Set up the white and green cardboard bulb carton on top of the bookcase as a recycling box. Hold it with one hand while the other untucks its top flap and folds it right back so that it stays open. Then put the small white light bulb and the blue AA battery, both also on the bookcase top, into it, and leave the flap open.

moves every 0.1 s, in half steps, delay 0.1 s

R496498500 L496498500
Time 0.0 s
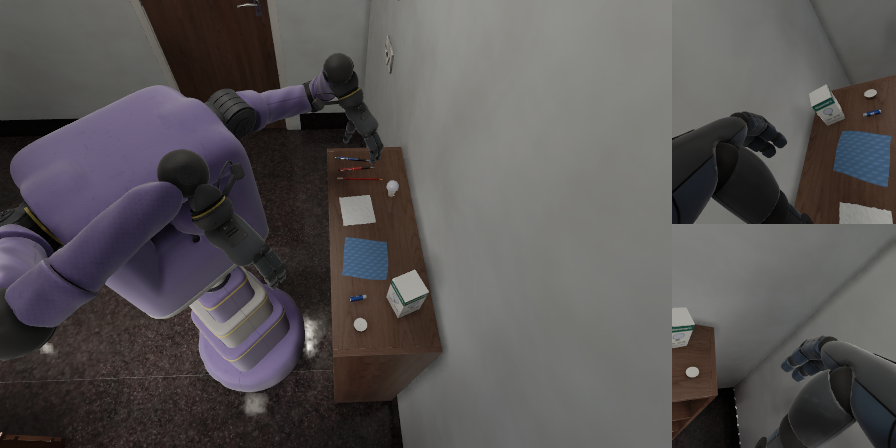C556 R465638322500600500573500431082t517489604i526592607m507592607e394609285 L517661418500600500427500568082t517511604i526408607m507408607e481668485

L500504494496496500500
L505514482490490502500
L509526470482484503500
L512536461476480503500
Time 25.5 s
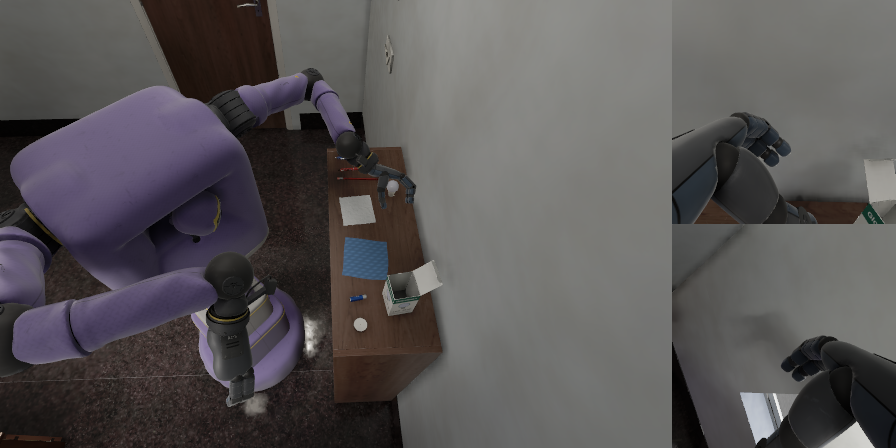C556 R454660280458591493534508406082t517489604i526592607m507592607e391613281 L543687397520565427403501474059t517498606i526423607m507423607e477662491

L505494604522498505500e443524525
R496498498 L507494604522498505500e451530514
L507504600522500507500e456528510
L507520598524500507500e464526506
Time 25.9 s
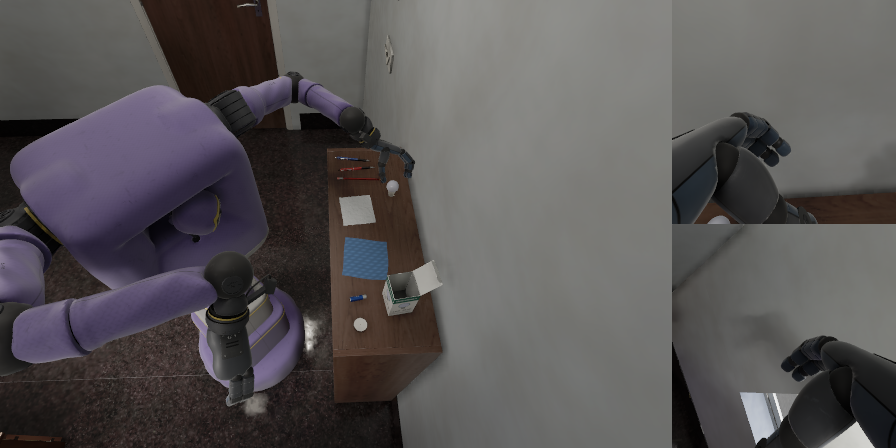C556 R454660281459591493534508406082t517489604i526592607m507592607e391613281 L544687421518577439404500473059t517498606i526423607m507423607e463668496

L506540590524500505500e470526501
L503560574524498505500
L503574560522498507500
L502578548520498507500e492512496
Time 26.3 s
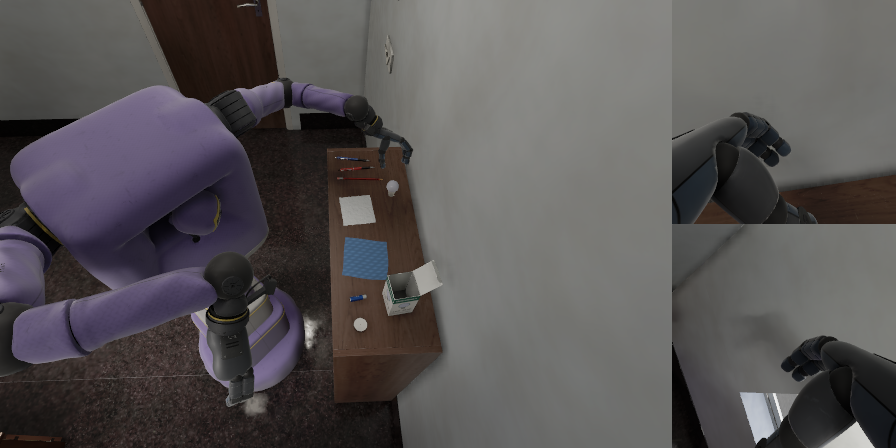C556 R454660281458591493534508406082t517489604i526592607m507592607e391613281 L546697441514588454404500472059t517498606i526423607m507423607e456673497

L502568536518498503500e494524490
L501552526514500501500e496520492
L499532516508500502500
L496512508
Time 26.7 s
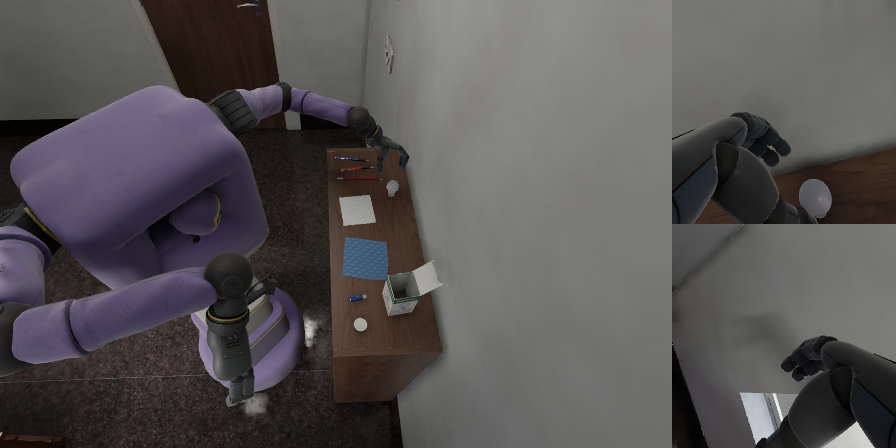C556 R454660280459591493534508406082t517489604i526592607m507592607e391613281 L547713450510593466404500472059t517498606i526423607m507423607e454677496

hold
hold
hold
L504518490
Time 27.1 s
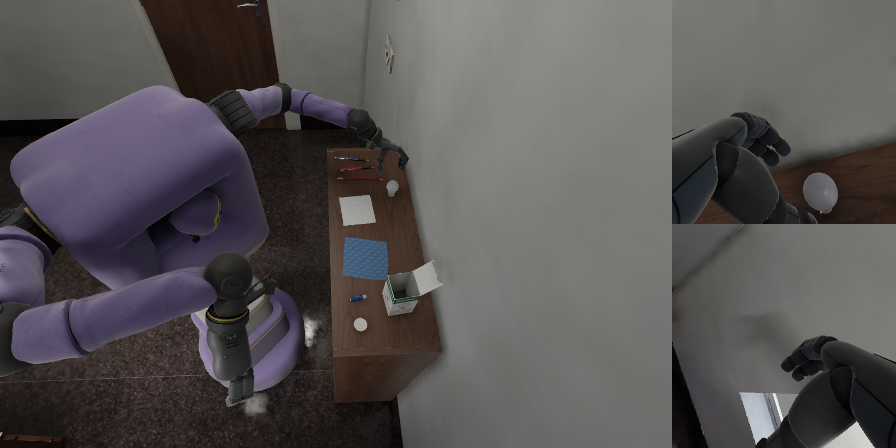C556 R454660280459591493534508406082t517489604i526592607m507592607e391613281 L547715451510594467404500471059t517498606i526423607m507423607e454677496

L507538482500498500500
L507540482
L505536484
L503532486
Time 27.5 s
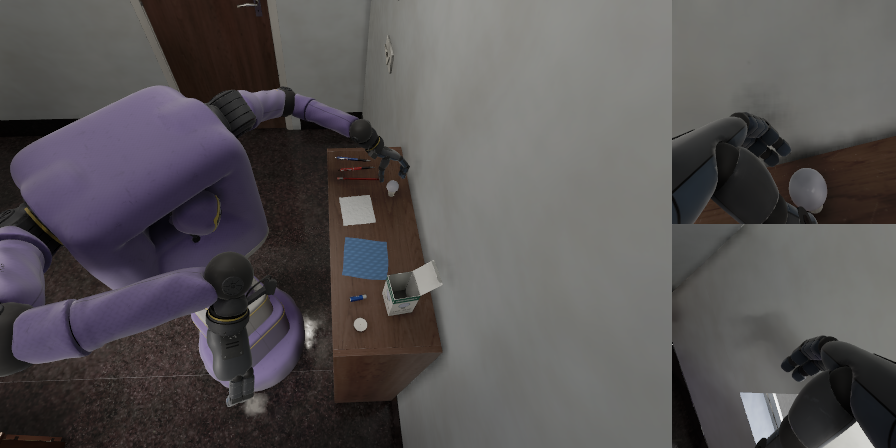C556 R454660280458591493534508406082t517489604i526592607m507592607e391613281 L549723448510594467404500471059t517498606i526423607m507423607e456680494

L500528490
L498514494
L498502498
hold
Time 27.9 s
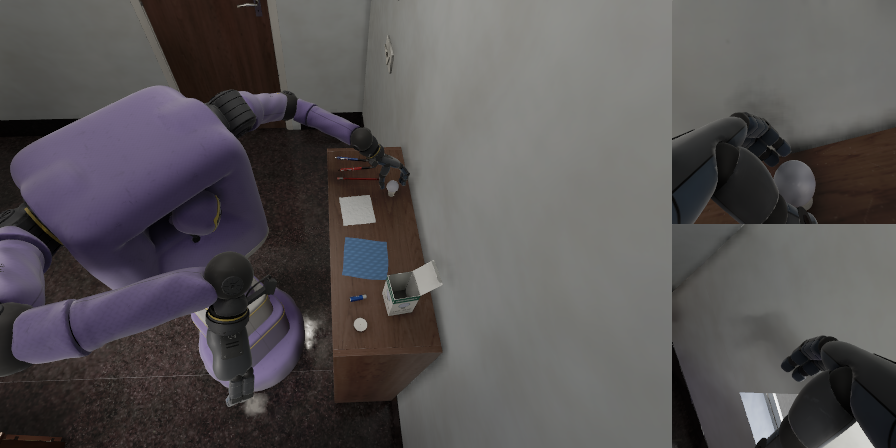C556 R454660281459591493534508406082t517489604i526592607m507592607e391613281 L549728445510594467404500471059t517498606i526423607m507423607e457682492

hold
L496496500t500495500i500505500m500505500
hold
Lt500495500i500505500m500505500
Lt500496500i500505500m500505500
Lt500496500i500505500m500505500
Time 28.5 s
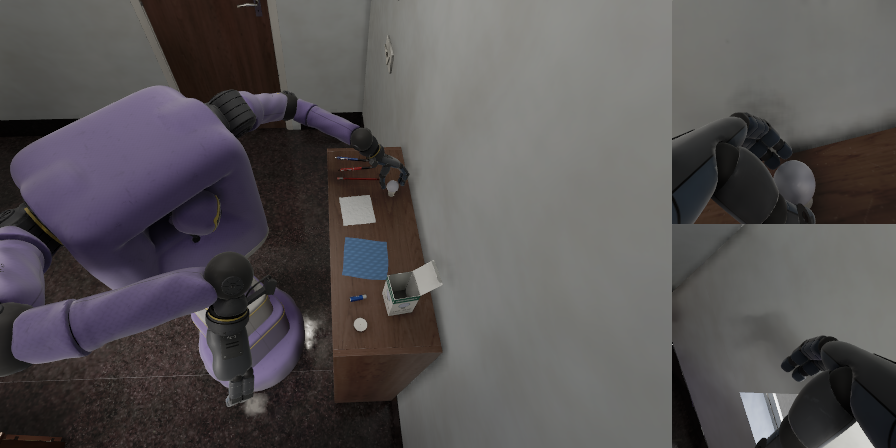C556 R454660280459591493534508406082t517489604i526592607m507592607e391613281 L549728445510594467404500471050t517493606i526427607m507427607e457682492

Lt500496500i500505500m500505500
Lt500496500i500506500m500506500
Lt500496500i500506500m500506500
Lt500496500i500506500m500506500
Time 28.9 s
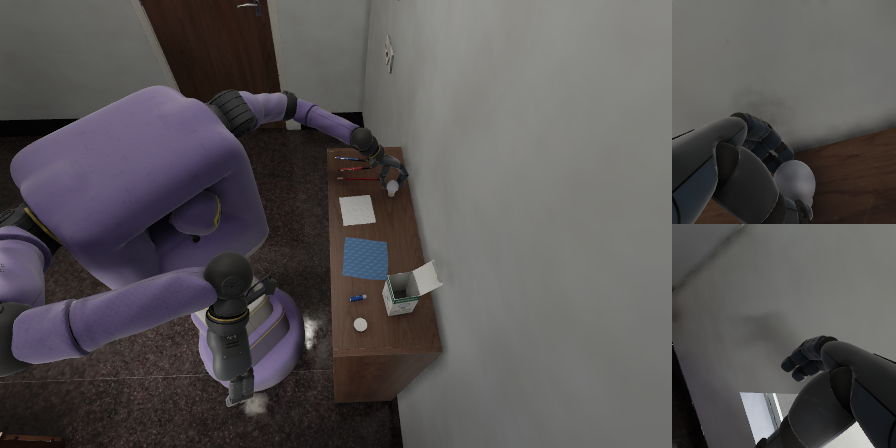C556 R454660280459591493534508406082t517489604i526592607m507592607e391613281 L549728446510594467404500471038t517488606i526434607m507434607e457682492

Lt500501500i500500499m500506500
Lm500506500
Lt500496500i500503499m500502499
Lt501490499i500505498m500503499
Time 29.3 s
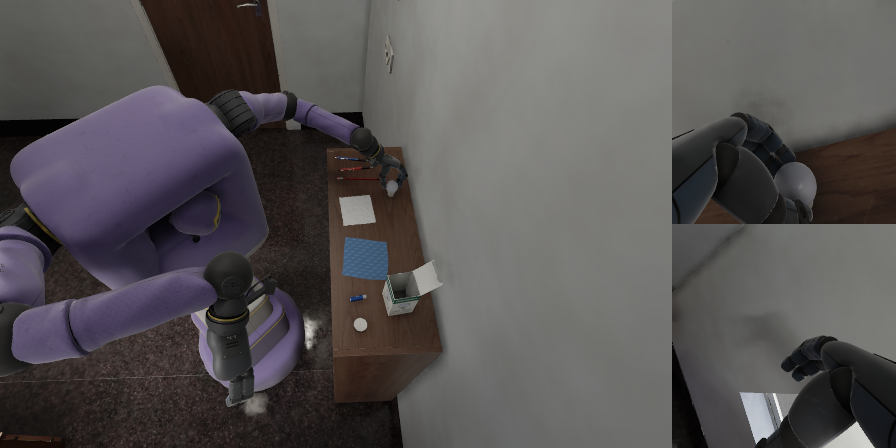C556 R454660280458591493534508406082t517489604i526592607m507592607e391613281 L549728446510594467404500471037t517490606i526437607m507437607e457682492

Lt501487499i500507498m500504499
Lm500504499
Li500508498m500505499
L496492500
L492470498
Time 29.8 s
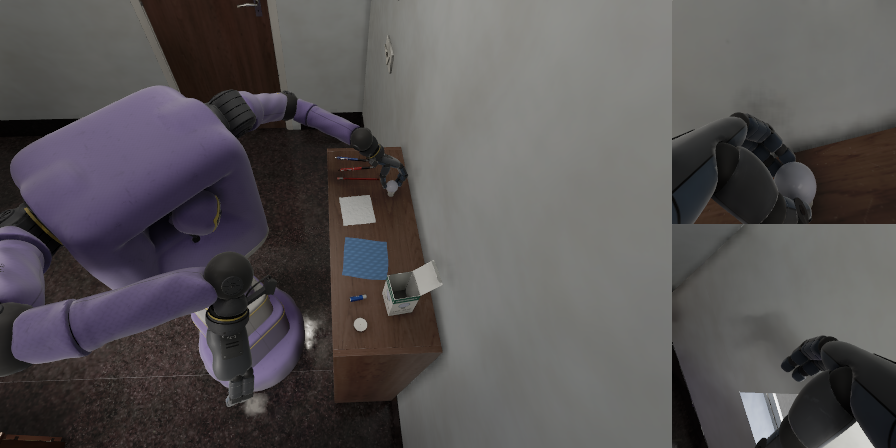C556 R454660280459591493534508406082t517489604i526592607m507592607e391613281 L549728446510594467404500471035t517488606i526438607m507438607e457682492

L490444494502502500500e504478510
L489432476504506500500e516472509
L488432457504512500500e528472503
L489436432506518500500e544470496
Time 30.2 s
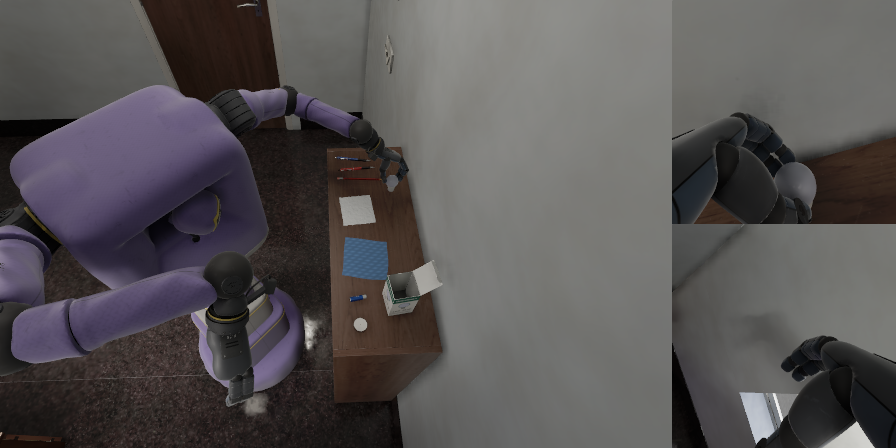C556 R454660281458591493534508406082t517489604i526592607m507592607e391613281 L548715441509595469403500475035t516488606i526438607m507438607e460677494

L492440416510522498500e560462489
L492444408510524498500e567454485
L490444408508524500500
L490442408508524500500
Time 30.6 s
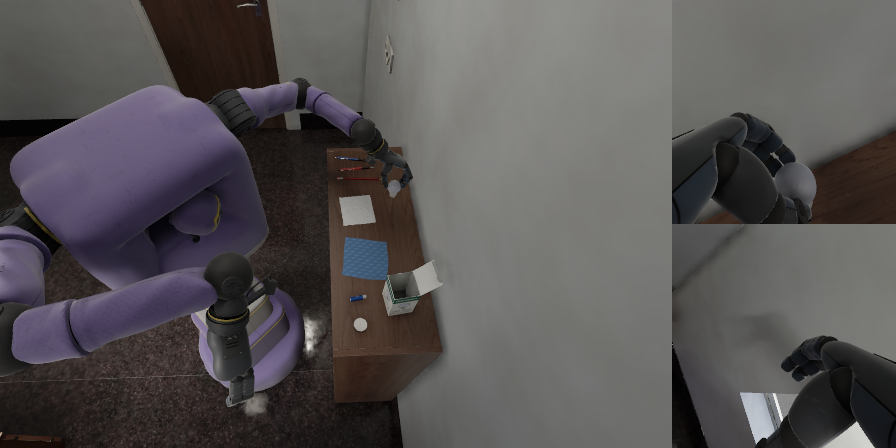C556 R454660280458591493534508406082t517489604i526592607m507592607e391613281 L547705424505596474401503490035t516488606i526438607m507438607e470670492

L492442408510524498500
L490446408510524498500
L490450406510524500500
L492458406510524500500e563350427
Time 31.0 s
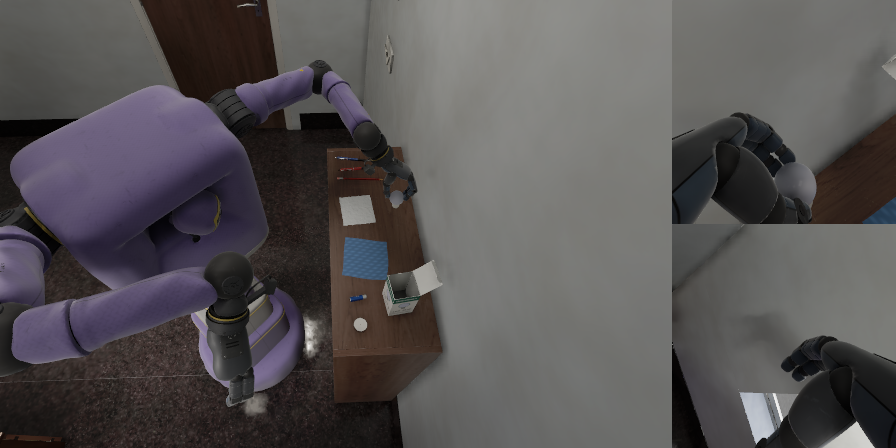C556 R454660281458591493534508406082t517489604i526592607m507592607e391613281 L546693403502598480400504509035t516488606i526438607m507438607e487651485

L491468402508524498500e552376410
L487484396508524498500e545404396
L489494394508524498500
L489504392508526500500
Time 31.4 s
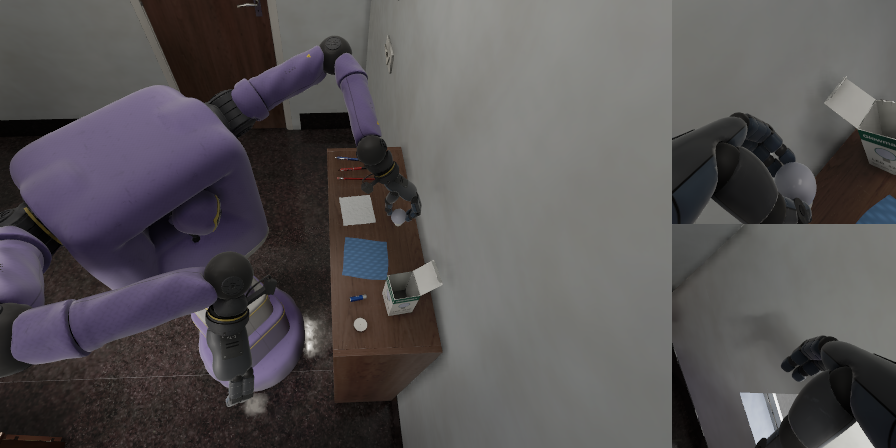C556 R454660280459591493534508406082t517489604i526592607m507592607e391613281 L544688379500599488404503529035t516488606i526438607m507438607e501620460

L489508394508526500500
L487508394510524498500
L487508396510524498500
L490508404508522498500e508506404
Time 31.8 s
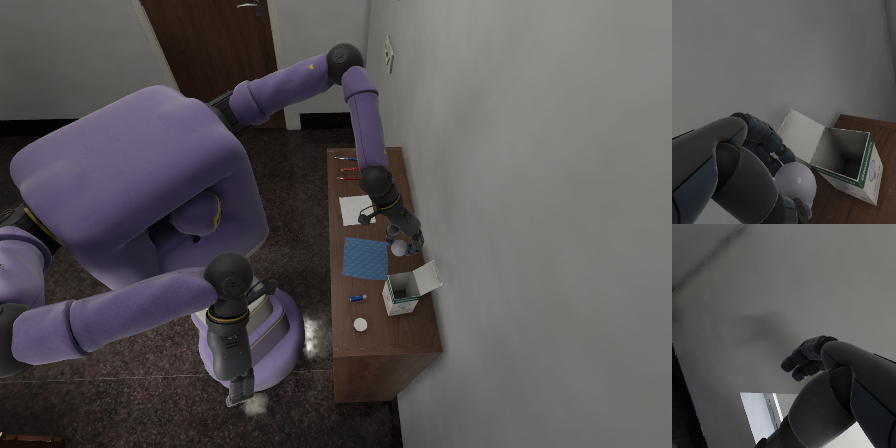C556 R454660280459591493534508406082t517489604i526592607m507592607e391613281 L543690358499600495411501545035t516488606i526438607m507438607e504614440

L490508416506520498500e504514420
L491506436504516500500e501514438
L492500456502510500500e500510456
L495498478
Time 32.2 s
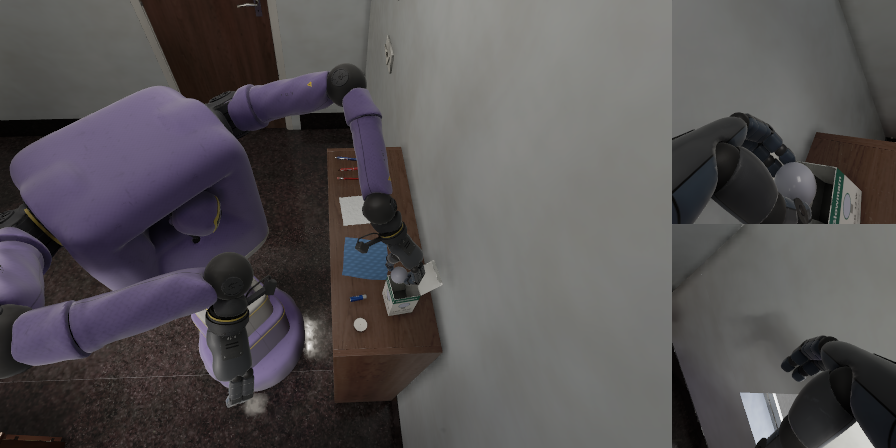C556 R454660280459591493534508406082t517489604i526592607m507592607e391613281 L542693342499600500418499557035t516488606i526438607m507438607e505616422

hold
Lt502488498i500507498
hold
hold
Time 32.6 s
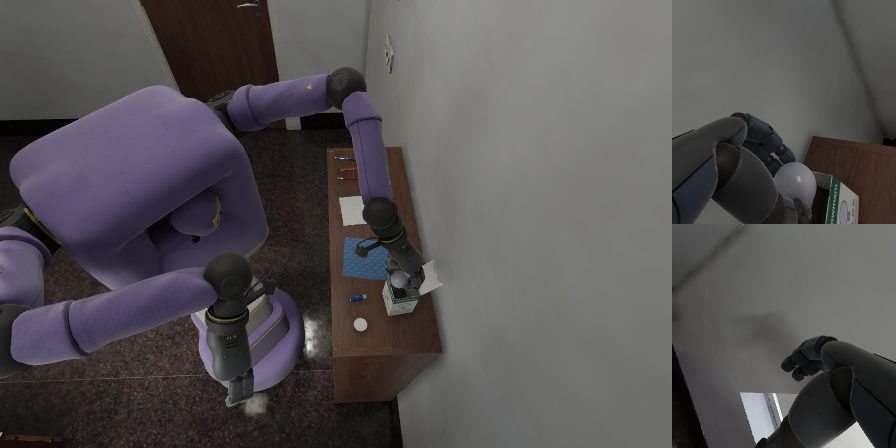C556 R454660280459591493534508406082t517489604i526592607m507592607e391613281 L542693340499600500418499557034t516488606i526438607m507438607e505616420

hold
L496498502
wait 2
L498496502
hold
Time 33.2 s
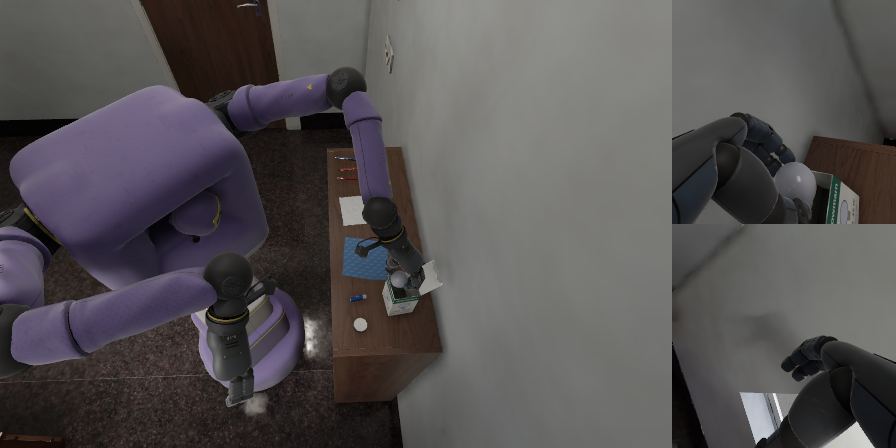C556 R454660280459591493534508406082t517489604i526592607m507592607e391613281 L542693340499600500418499557034t517488606i526438607m507438607e505616420

hold
L506524508500502498500
L517548513
L517556515500502500500
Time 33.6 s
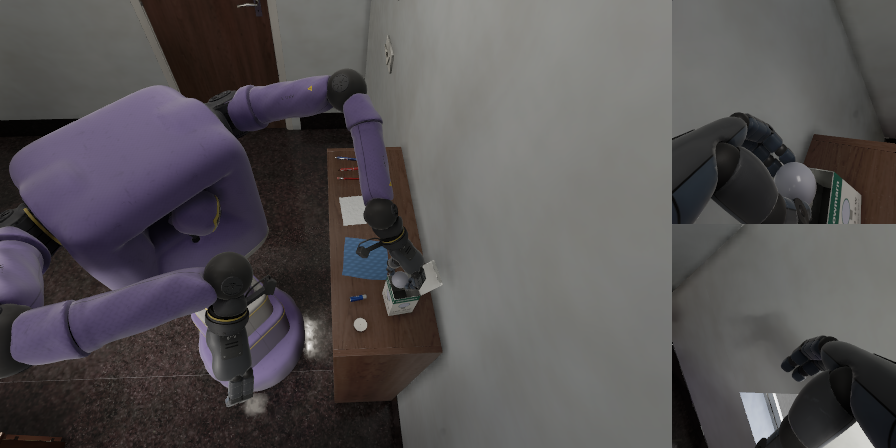C556 R453660280459591493534508406082t517489604i526592607m507592607e391613281 L543697341500600500418500558034t517488606i526438607m507438607e505617420

L513552511e503522482
L508544510e497506470
L500536508500500498500e495500468
L496518504e497502480
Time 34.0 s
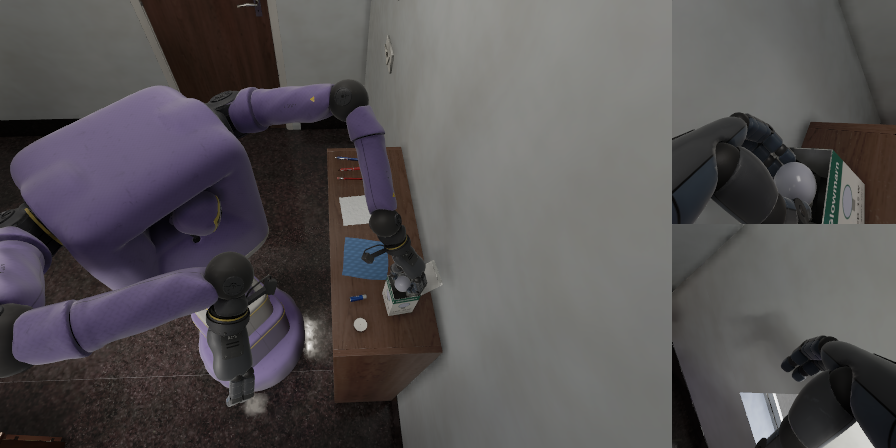C556 R454660280458591493534508406082t517489604i526592607m507592607e391613281 L547708344500600500419500559034t517488606i526438607m507438607e506622417

Lt502491499i500505499m500503499e498500492
L496498502t501497500i500502500m500501500
Lt500501500i500499500m500499500
Lt500503500i500497500m500497500
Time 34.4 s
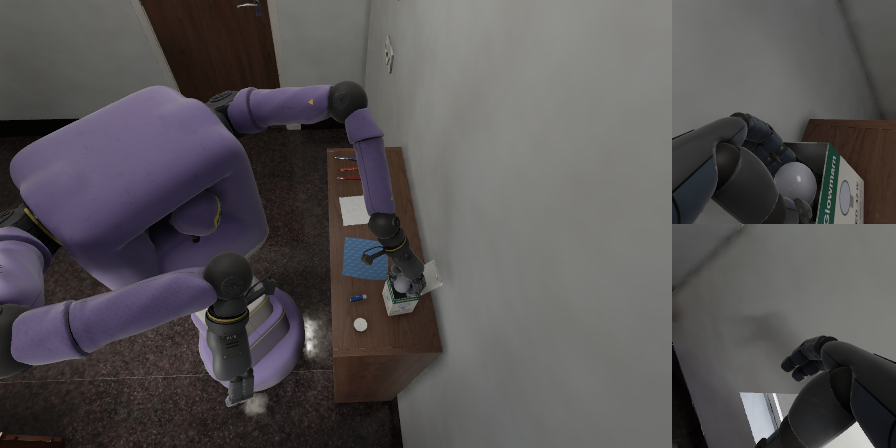C556 R454660280459591493534508406082t517489604i526592607m507592607e391613281 L547710344500600500419500559036t517489606i526437607m507437607e506621415

Lt500505500i500495500m500495500
Lt500504500
hold
Lt500499500i500497500m500497500
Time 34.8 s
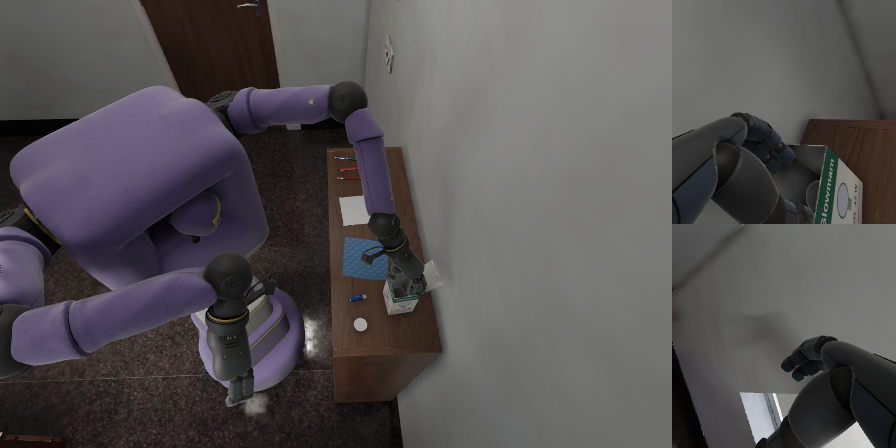C556 R454660280459591493534508406082t517489604i526592607m507592607e391613281 L547710344500600500419500559045t517493606i526433607m507433607e506621415

Lt500499500
hold
hold
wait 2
L494470498
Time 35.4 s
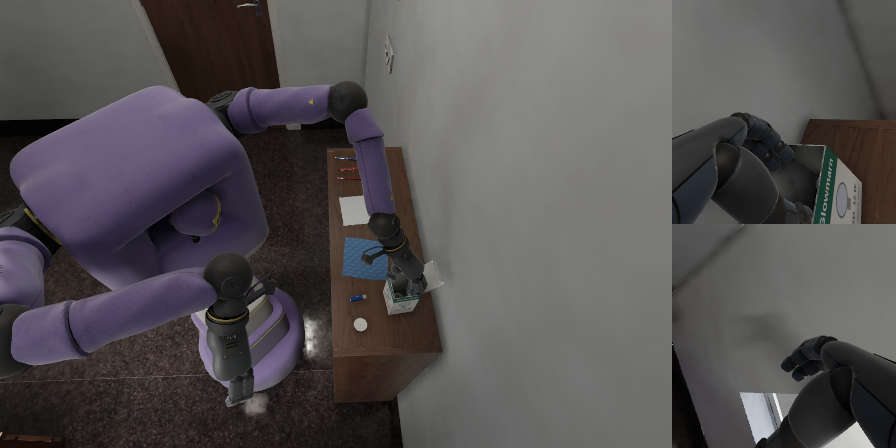C556 R454660280459591493534508406082t517489604i526592607m507592607e391613281 L547710344500600500419500559046t517492606i526431607m507431607e506621415

L488442501500504500500t500494500i500503500m500503500e499482524
L474440503500516500500e502484538
L460456510500528500500t500494499i500504499
L450464510500534500500t501482497i500513497m500507498
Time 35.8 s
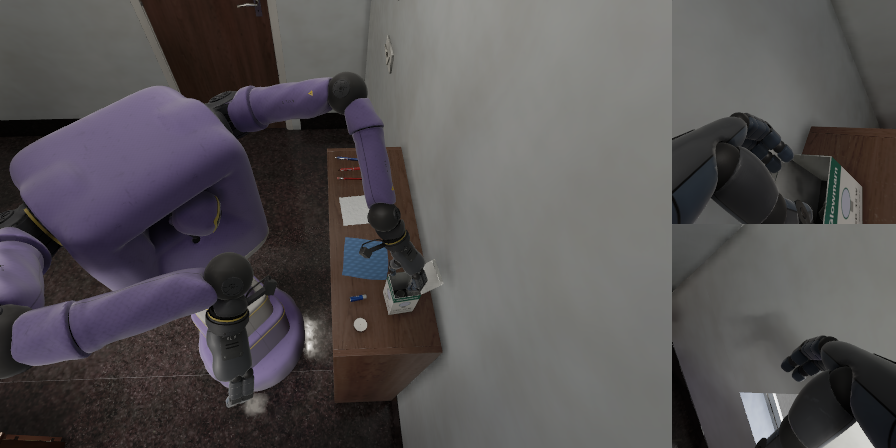C556 R454660280459591493534508406082t517489604i526592607m507592607e391613281 L544701344500600500422500563040t517489606i526432607m507432607e505618420

L442466509500536500500t500499500i500499500m500499500
L440466507500538500500i500497501m500497501
L442466509500538500500i500495501m500495501
L444468511500536502500
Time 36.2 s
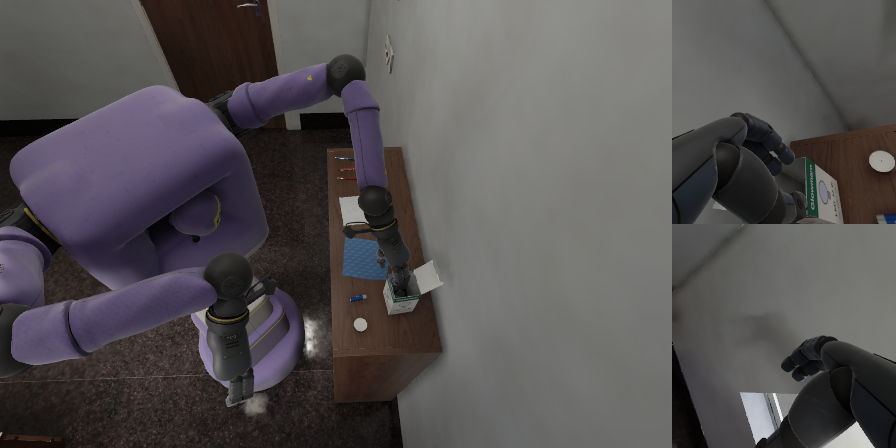C556 R454660280458591493534508406082t517489604i526592607m507592607e391613281 L532693346501600500445500584034t517484605i526434607m507434607e504612430

L450472508500532502500t500502500
L460478506500524500500
L472484503500516500500
L484492503500508500500
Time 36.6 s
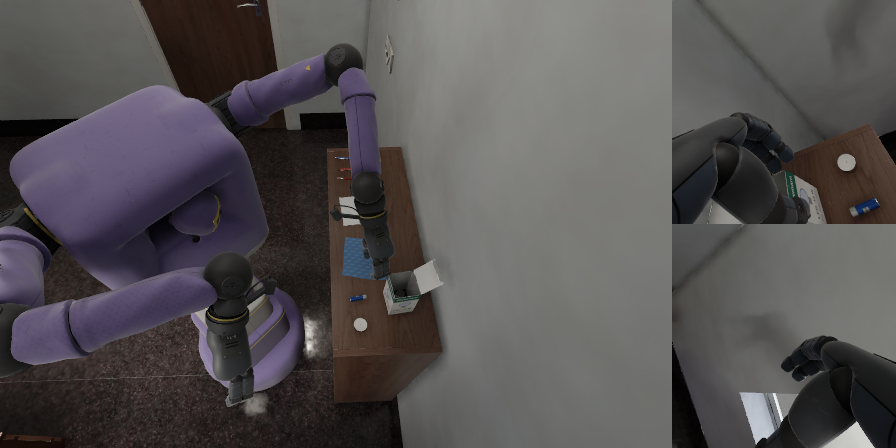C556 R454660281459591493534508406082t517489604i526592607m507592607e391613281 L523688347500600500463500593038t517486605i526433607m507433607e503611435

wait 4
L496498500
hold
hold
L494498500
R496504500e502510500 L494506500e500506492
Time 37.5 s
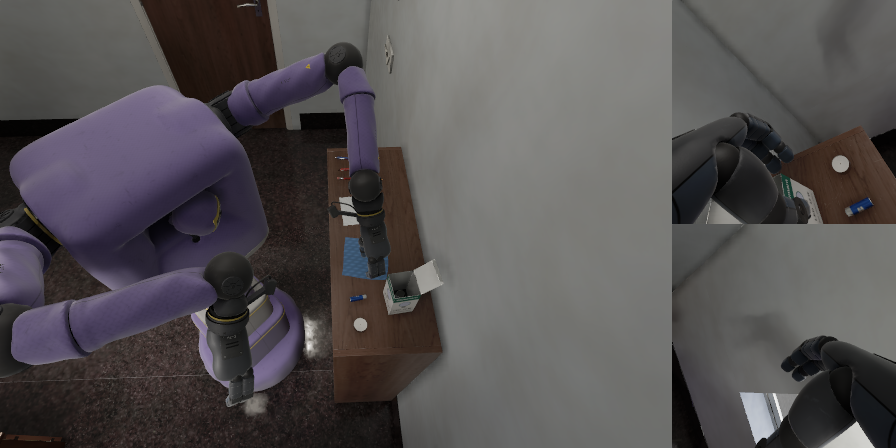C556 R454660280459591493534508406082t517489604i526592607m507592607e391613281 L521688347500600500466500594038t517486605i526433607m507433607e503611436

R496518500e502522500 L496516500e500516492
R496532500e504536500 L498528500e500530494
R496540500e504544498 L498538500e502538492
R498548500e504548496 L496550500e504542490
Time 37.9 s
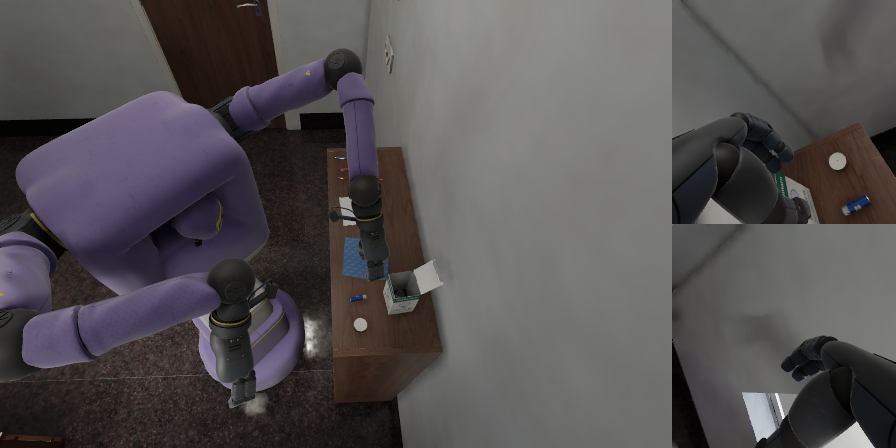C556 R454666280458591493534508406082t517489604i526592607m507592607e391617280 L522693347500600500466500594038t517486605i526433607m507433607e503614435

R496544500e504546498 L496546500e504540490
R496538500e504542498 L496538500e502540494
R496536500e504542498 L496534500e502540496
R496536502e504544498 L496536502e502540496
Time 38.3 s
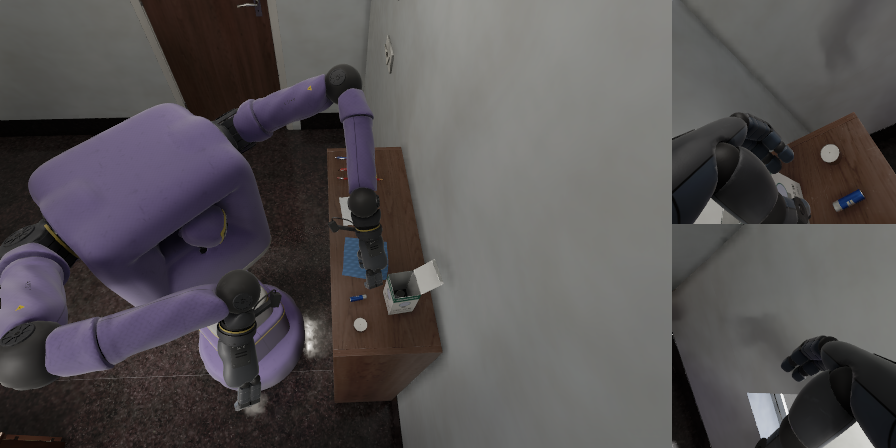C556 R454677280458591493534508406082t517489604i526592607m507592607e392629279 L522705347500600500466500594038t517486605i526433607m507433607e504625434

R496540500e504544498 L496540500e504542496
R498540500e504544496 L496540500e504542494
R498538500e504542496 L496536500e504538496
R496532500e504538498 L496530500500500500500e502536496
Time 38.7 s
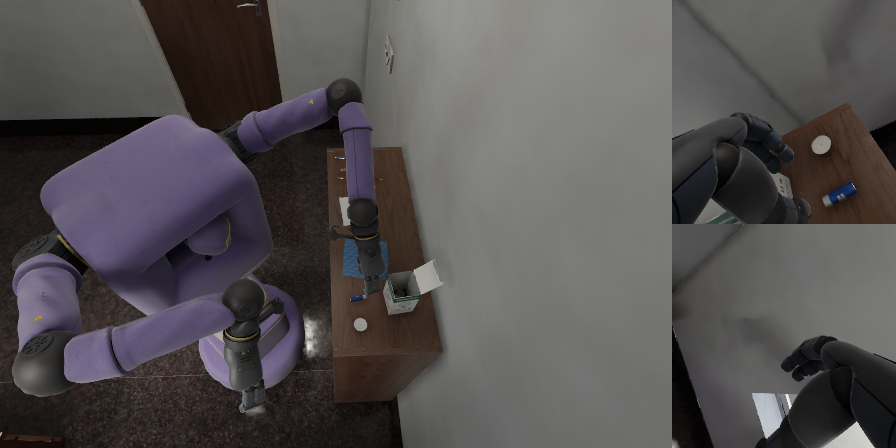C556 R454685280459591493534508406082t517489604i526592607m507592607e392636279 L521713347500600500466500594038t517486605i526433607m507433607e504632434

R496536500e504542496 L496534502e502540496
R496540502e504546496 L496540502e504542496
R496538502e504544494 L498540500e504542496
R496530500e504540496 L498532500e502538498
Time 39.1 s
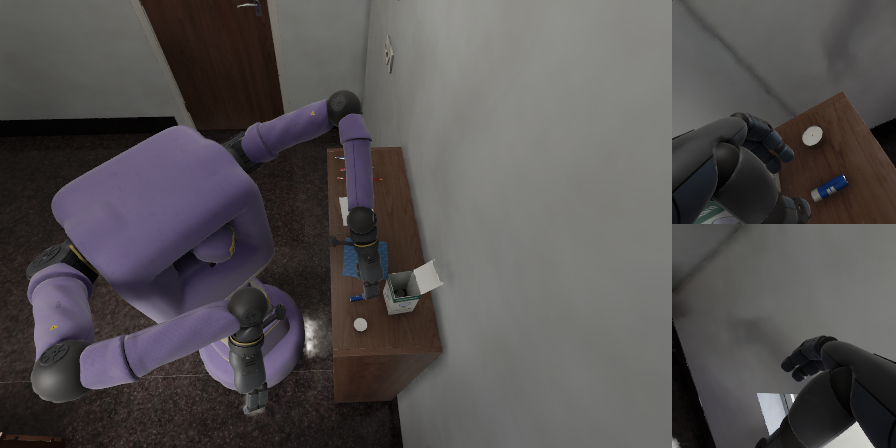C556 R454695280459591493534508406082t517489604i526592607m507592607e393648277 L522723347500600500466500594038t517486605i526433607m507433607e505642433

R496518500e502532498 L496518502e500528500
Le500514500
hold
hold
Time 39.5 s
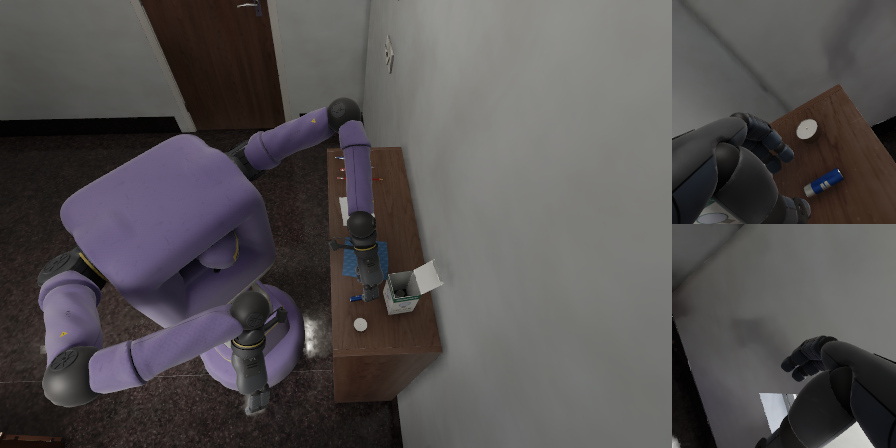C556 R454697280459591493534508406082t517489604i526592607m507592607e393651277 L522725347500600500466500594038t517486605i526433607m507433607e504646434

hold
hold
L492510494500508500500
L486522491500516500500
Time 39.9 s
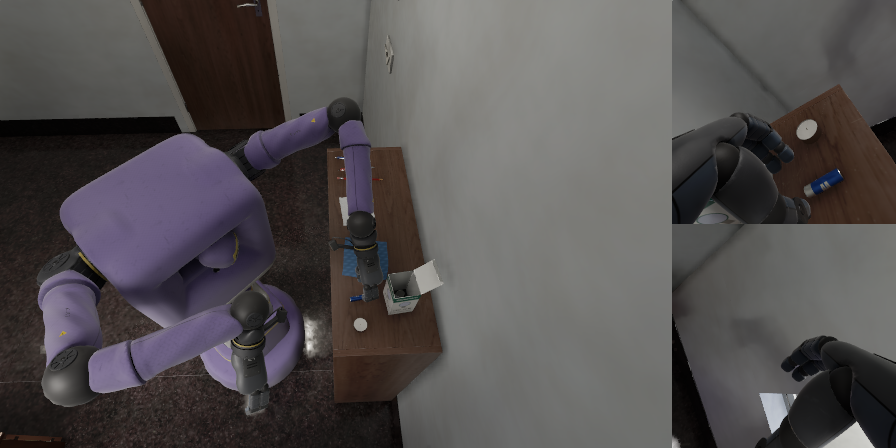C556 R454698280459591493534508406082t517489604i526592607m507592607e393651277 L521725347500600500467500594038t517486605i526433607m507433607e504646434

L486526491500518500500
L486526493500518500500
L488528495500512500500
L492532498
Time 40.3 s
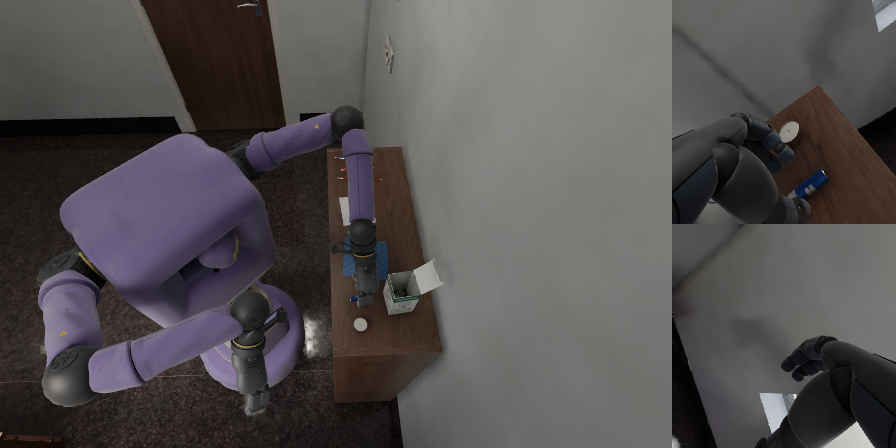C556 R454698280459591493534508406082t517489604i526592607m507592607e393651277 L519732345500600500480500598038t517486605i526433607m507433607e506650432

L496530498
L496528500
R496498500 L496514500
hold
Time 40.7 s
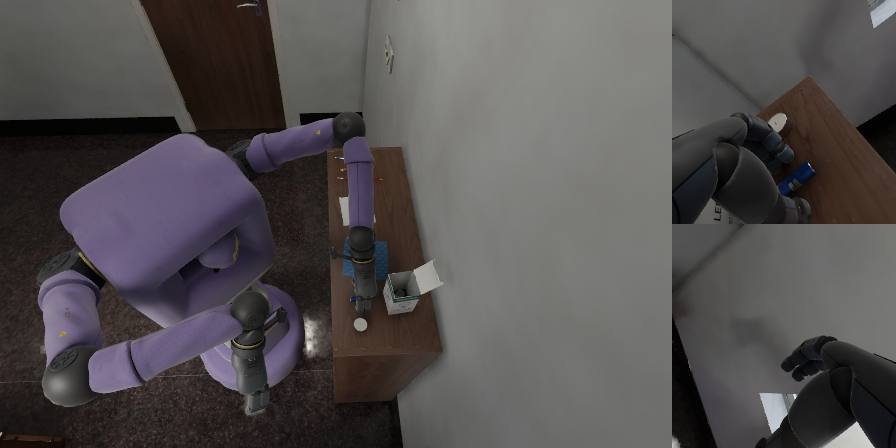C556 R454698280459591493534508406082t517489604i526592607m507592607e393651277 L519738345500600500480500598037t517486605i526433606m507433606e508652428

L496502502
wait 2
L496500502
Lt500495500i500505500m500505500
hold
Lt500495500i500505500m500505500
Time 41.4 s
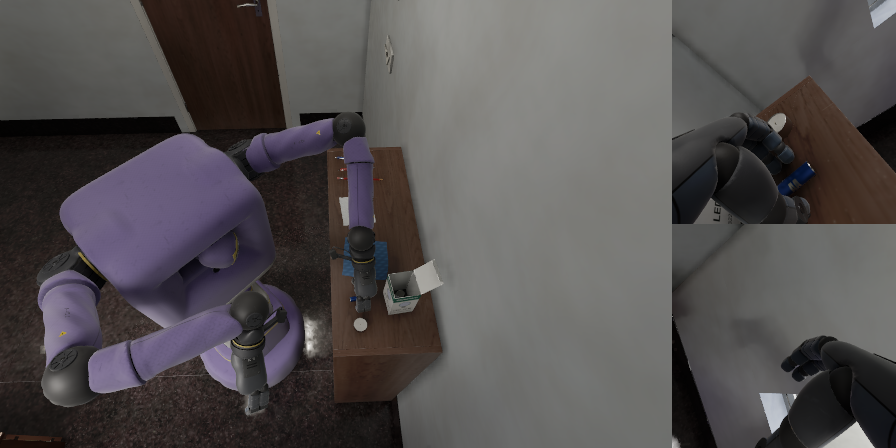C556 R454698280459591493534508406082t517489604i526592607m507592607e393652277 L519738345500600500480500598031t517483605i526436606m507436606e508652428

Lt500496500i500505500m500505500
Lt500496500i500505500m500505500
Li500505500m500505500
Lt500496500i500505500m500505500
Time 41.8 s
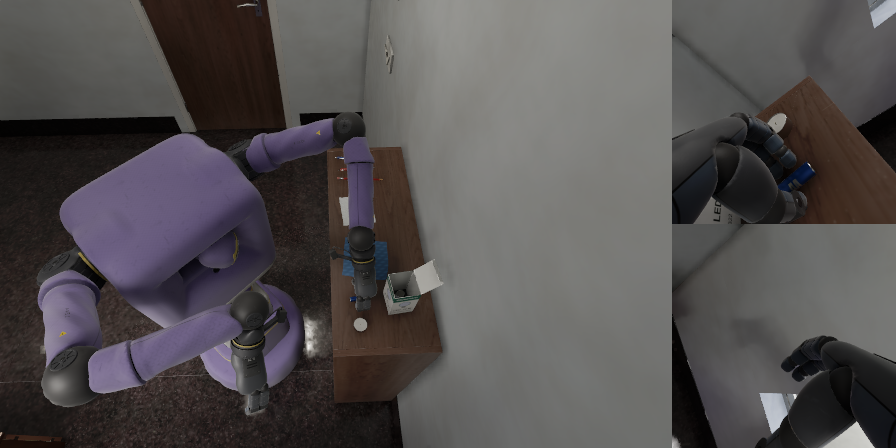C556 R454698280459591493534508406082t517489604i526592607m507592607e393652277 L519738345500600500480500598023t517479605i526441606m507441606e508652428

Lt500496500i500505500m500505500
Lt500496500i500505500m500505500
Lt500496500i500505500m500505500
Lt500496500i500505500m500505500
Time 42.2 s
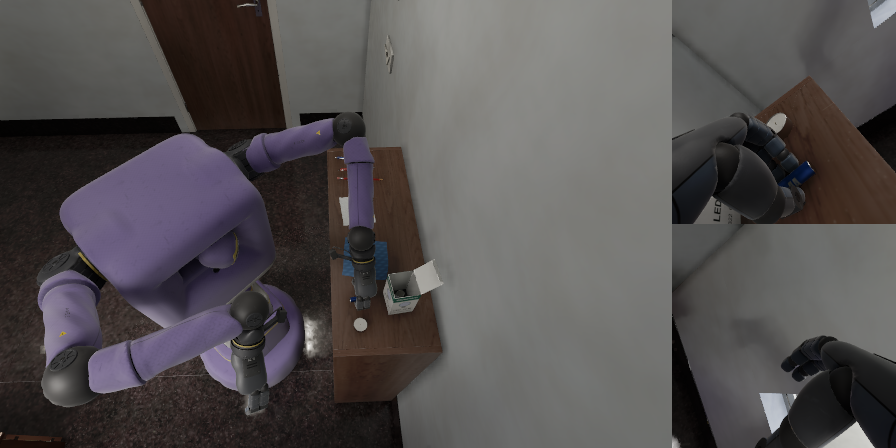C556 R454698280459591493534508406082t517489604i526592607m507592607e393651277 L519738345500600500480500598013t517475606i526447606m507447606e508652428

L496500502t500501500i500505500m500503500
Lt500497499i500502499m500500499
L496500502500500500500t500492498i500503498m500501499
Lt501488497i500505498m500502499
Li500505498
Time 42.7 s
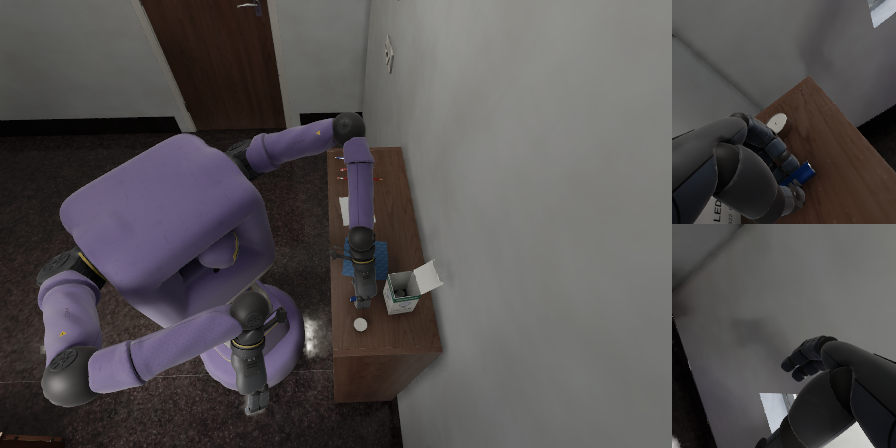C556 R454698280459591493534508406082t517489604i526592607m507592607e393651277 L519738345500600500480500598010t517474606i526448606m507448606e508653428

L496494502i500507497m500504498
L492472502
L488442501
L482420501500494498500
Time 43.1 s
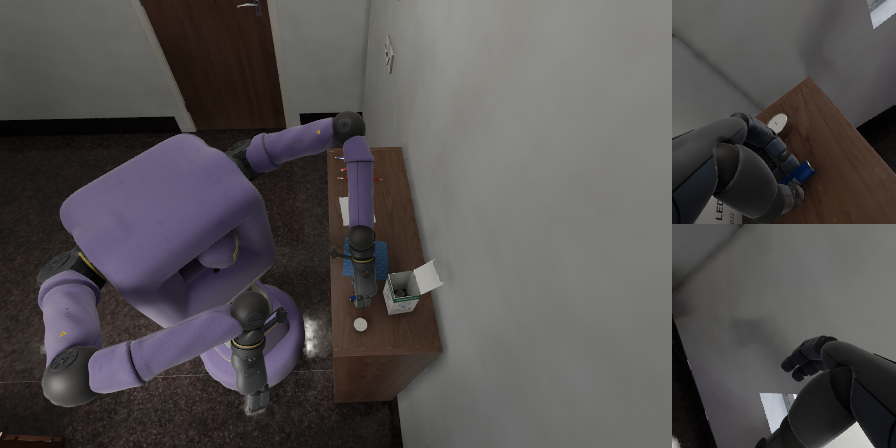C556 R454698280458591493534508406082t517489604i526592607m507592607e393651277 L518734345500600500480500598009t517474605i526449606m507449606e507650431

L478412499502486500500
L476402499502478500500e475452515
L474394497500470500500e475458519
L480394499500466500500e479466517
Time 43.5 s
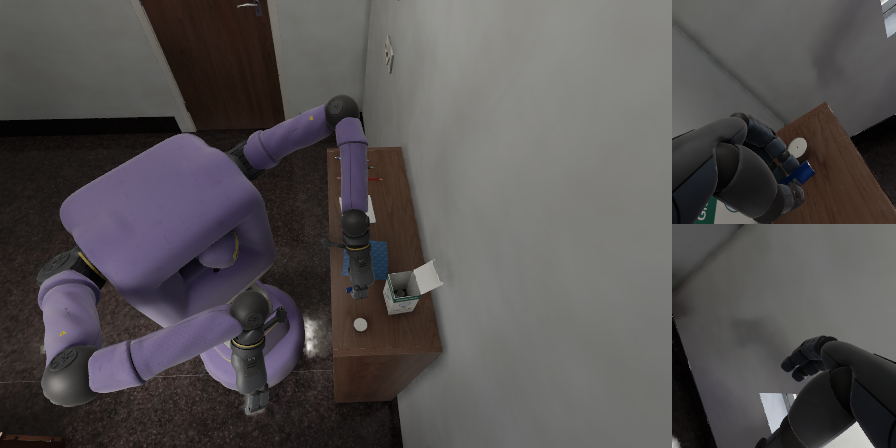C556 R454698280459591493534508406082t517489604i526592607m507592607e393651277 L514714344500600500468500595009t517474605i526449606m507449606e501640436

L492402498500466500500e482474509
L522428497500464500500e486480495
L552460498502462500500e499496486
L580490498502464498500e515518481
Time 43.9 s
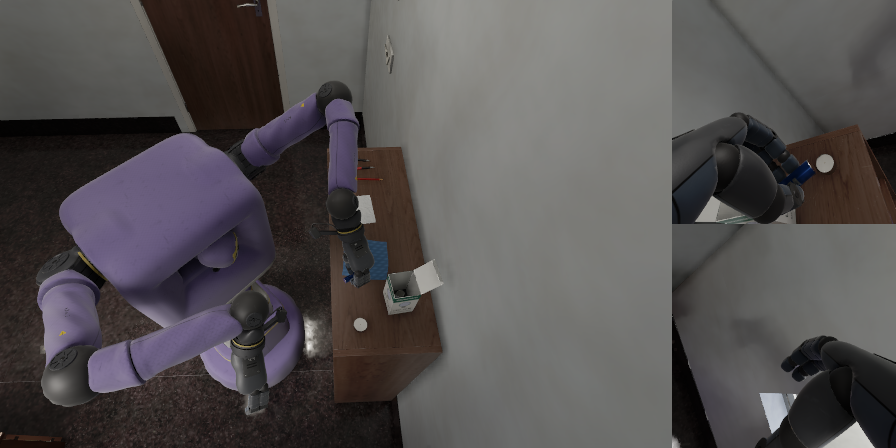C556 R453698280459591493534508406082t517489604i526592607m507592607e393652277 L515697344500600500446500584009t517474605i526449606m507449606e498636437

L596514500500466498500
L596524502498470500500
L586520500498474500500
L564514501500480498500
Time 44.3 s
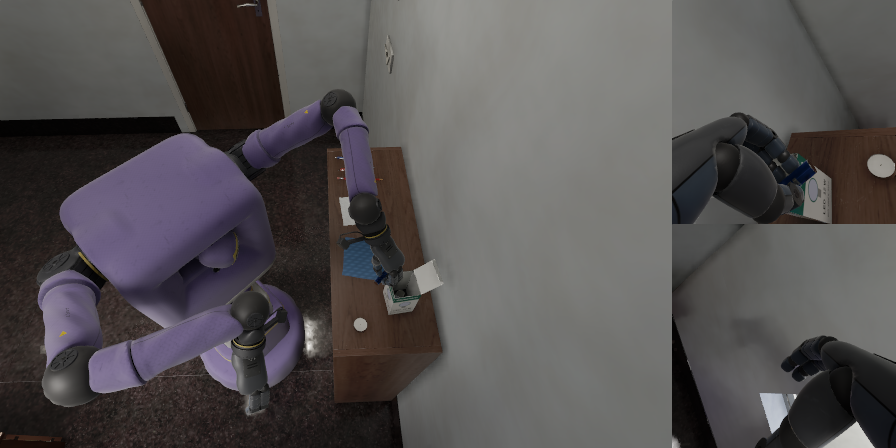C556 R454698280458591493534508406082t517489604i526592607m507592607e393651277 L537700344500600500425500566009t517474605i526449606m507449606e502640431

L542508500500486498500
L520504499
L504500500
hold
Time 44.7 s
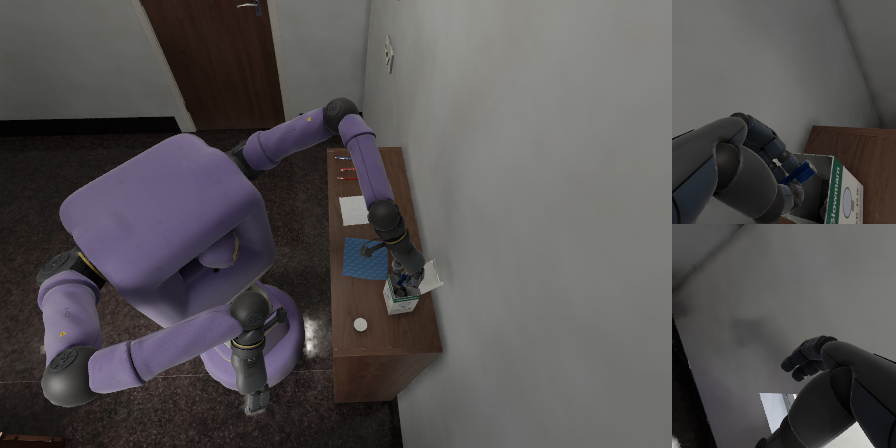C556 R454698280459591493534508406082t517489604i526592607m507592607e393651277 L546702344500600500419500559009t517474605i526449606m507449606e503642428

hold
L496514502
L498532504
L500538504
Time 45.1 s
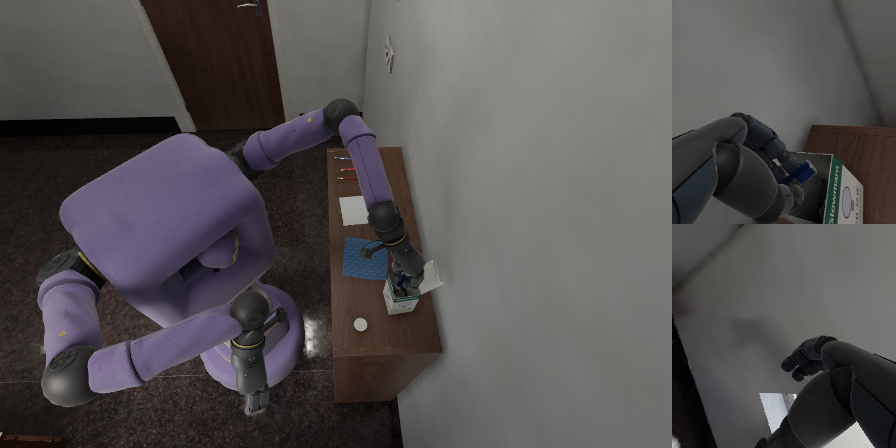C556 R453698280459591493534508406082t517489604i526592607m507592607e393651277 L546705344500600500419500559009t517474605i526449606m507449606e503642428

L498532502500502500500
L496528502
L496524502
L496512500
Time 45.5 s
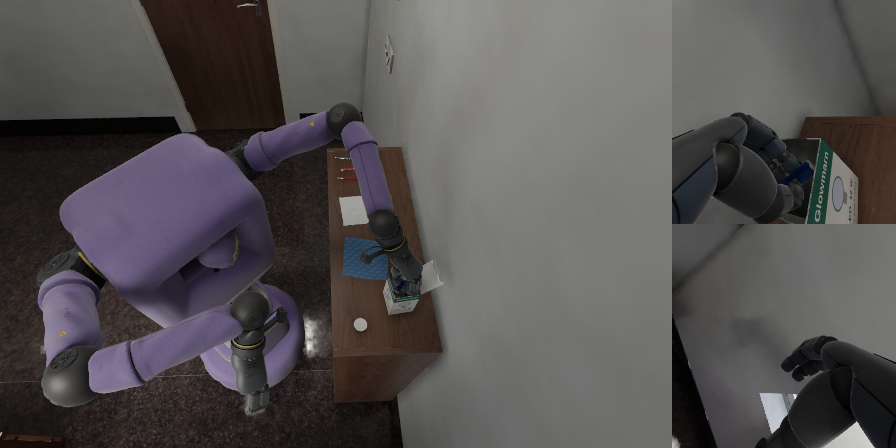C556 R454698280459591493534508406082t517489604i526592607m507592607e393651277 L546712345500600500420500560009t517474605i526449606m507449606e504645427

L496502500t500492498i500505498m500502499
Lt500497500i500502500m500501500
Lt500501500i500499500m500499500
Lt500503500i500497500m500497500
